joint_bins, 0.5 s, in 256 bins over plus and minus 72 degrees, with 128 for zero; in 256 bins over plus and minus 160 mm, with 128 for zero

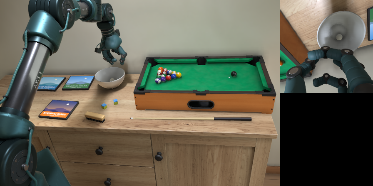R joints -41 54 61 7 57 -80, 610 485 140, 14 4 -99, -42 91 -3, 34, tips 0 -27 145, 35 -21 107, 12 25 147, -12 25 146, -35 -21 107. Camera 77 -590 727, 42 72 -55, 82 -57 -11

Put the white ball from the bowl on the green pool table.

125 130 124 125 132 132 68 128 128 128 128 128 128 128 128 128 128 128 128 128 128 128
